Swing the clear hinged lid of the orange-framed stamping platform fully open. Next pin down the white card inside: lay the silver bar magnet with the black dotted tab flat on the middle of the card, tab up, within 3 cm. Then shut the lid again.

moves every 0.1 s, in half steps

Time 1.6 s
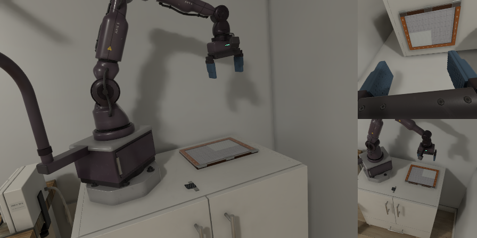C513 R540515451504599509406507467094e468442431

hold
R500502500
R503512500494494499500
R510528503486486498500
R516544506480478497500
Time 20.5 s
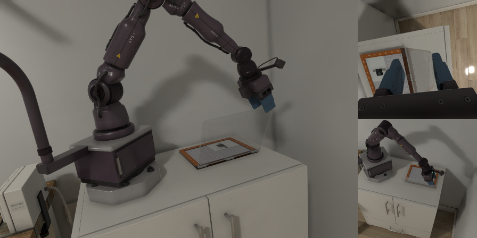C513 R564544436538591517533504406039e488454414

R481482556483500493481
R482486554485500493500
R483490552487500495493
R484496553487500495500
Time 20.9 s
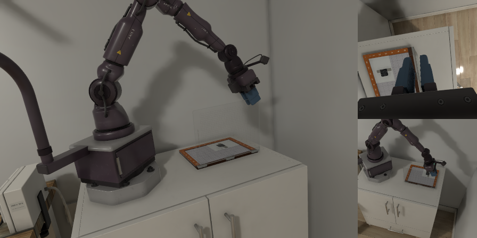C513 R560541448542590506532491406013e484450429

R481500556487500495500
R481506556485500493500
R481512556484500494519
R482520557483500497500e497514554
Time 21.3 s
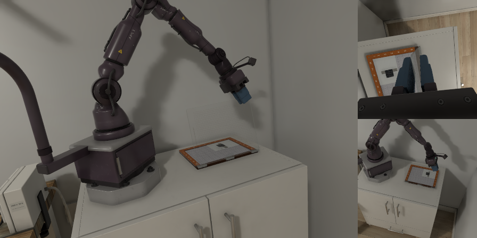C513 R556542460546589496532480407019e480450442

R482526557486502498533e505518541
R482534554490502500500e513522535
R482542550491502501521e519526531
R485550545494502502500e526530526
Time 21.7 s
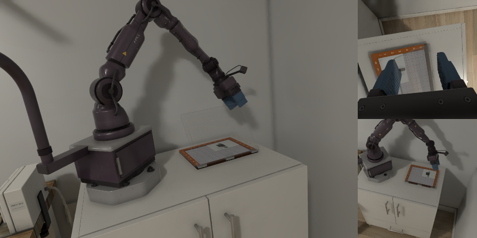C513 R552549471546588488531471409073e483455450

R486554542497500502521e531534522
R486564542499500506500e539540517
R485572545502502506500e545546512
R486576539505502507500e546552509
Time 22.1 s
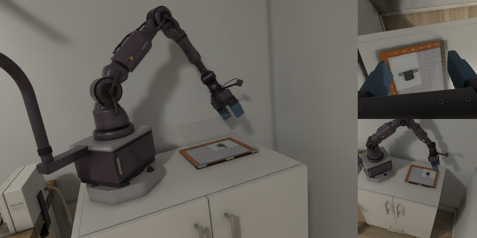C513 R549563481543589486531471410094e491463454

R489576533506502505500e543552509
R490570524505500504500e540552504
R493562517505500504500e536548499
R496550512e526538501
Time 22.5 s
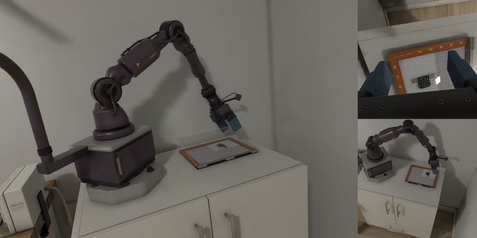C513 R547578487540591489531475408094e499474456

R497536507501500502500
R499520506
R498510504
R500506503
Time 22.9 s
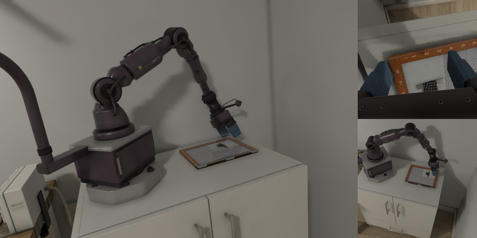C513 R547583488540591490531476408094e501478457

R500506503
R500506500
R500506500
R499506498
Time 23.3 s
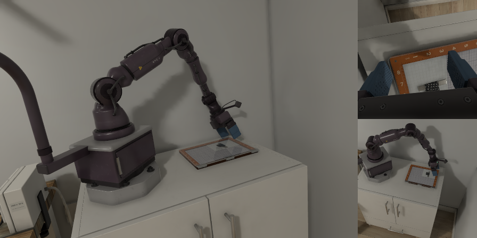C513 R547585488540591490532476408094e501480458

R499504498
R500504500
R502504499e507506493
R500504500e509506489
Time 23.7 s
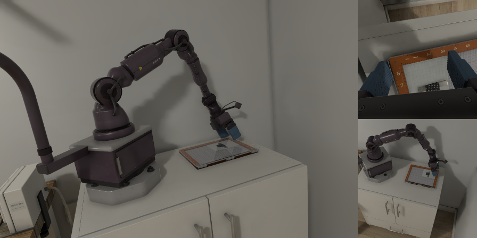C513 R547586488540591490531476408094e502480458

Re507506490
hold
R500500503
hold
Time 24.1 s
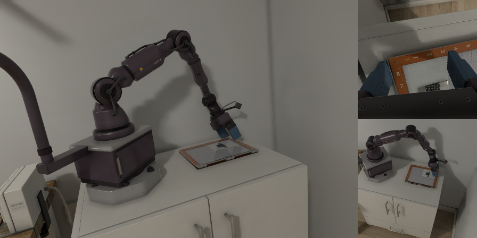C513 R547586488540591490531476408094e503481456

hold
R497484507
R496464508
R494442495506500501500
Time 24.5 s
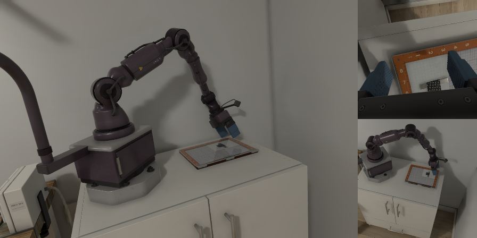C513 R546582490540591490532476408094e502479456

R493426473513500501500
R490418455519500499500
R489420446522498499500
R489432449520498501500
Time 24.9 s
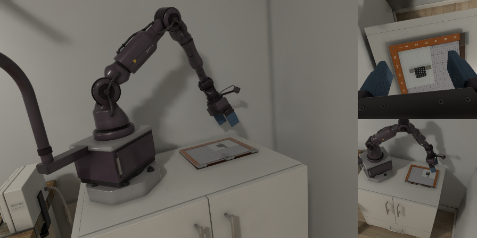C513 R544566481540592501532487406094e495463444

R491448460516500501500
R494472477510500500500
hold
hold
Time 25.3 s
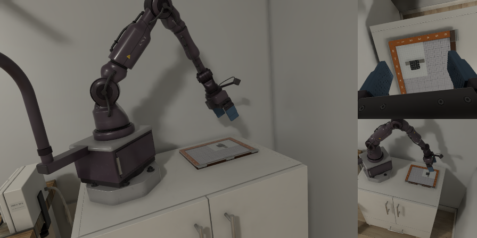C513 R543559476540591509532495406094e491456437

hold
hold
hold
hold
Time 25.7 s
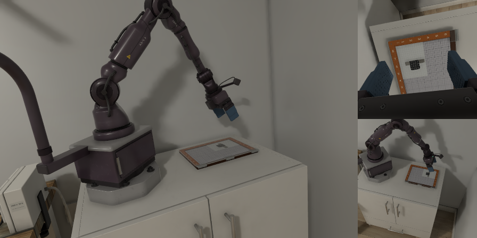C513 R543559476540591509532495406094e491456437

hold
hold
hold
hold
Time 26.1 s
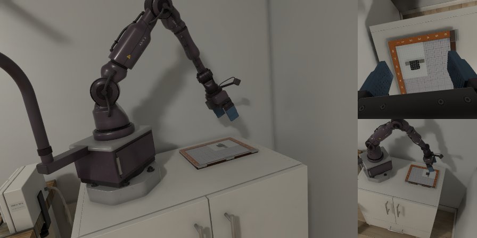C513 R543559476540591509532495406094e491456437

done
